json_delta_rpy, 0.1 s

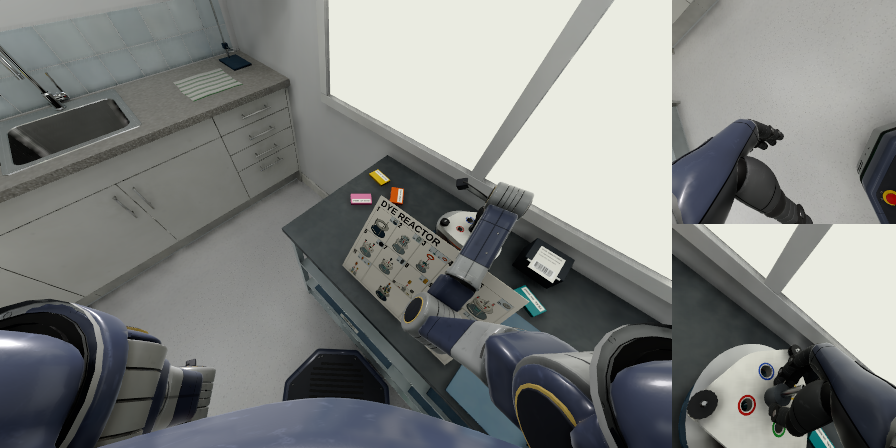R 518 -415 987, -3 1 -100, 71 -71 -3, 20, tips 15 27 124, 24 62 125, 7 62 126, -10 43 56, -22 42 51. L 29 467 594, -38 -44 -81, -38 -72 57, 96, tips 15 12 123, 21 -106 124, 4 -106 125, -13 -107 122, -28 -104 102. Base. Camera 104 3 1570, 57 2 -82, 4 -100 0

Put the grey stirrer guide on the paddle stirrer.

{"right": {"grip": 0.14, "thumb": {"thumb_x": -1.4, "thumb_y": -15.4, "thumb_z": 4.5}, "index": {"index_x": 1.0, "index_y": 7.7, "index_z": 1.6}, "middle": {"middle_x": 0.5, "middle_y": 8.6, "middle_z": 3.3}}}
